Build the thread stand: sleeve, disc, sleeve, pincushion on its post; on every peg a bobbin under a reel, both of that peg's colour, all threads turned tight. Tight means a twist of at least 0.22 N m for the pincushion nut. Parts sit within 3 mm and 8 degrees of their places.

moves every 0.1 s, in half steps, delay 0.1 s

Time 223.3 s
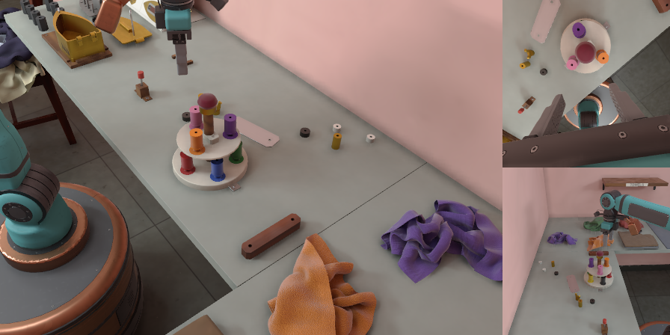C543 R465630473500600500512500401068

hold
hold
hold
hold
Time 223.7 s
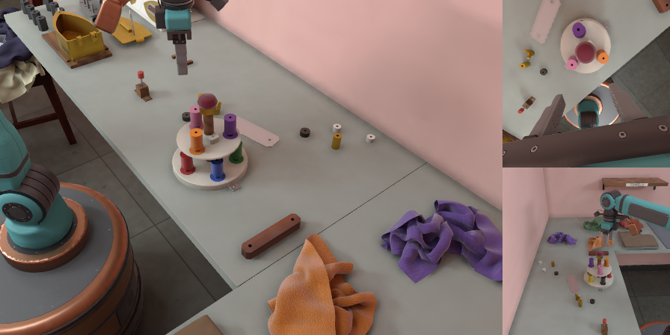C543 R465630473500600500512500401068

done
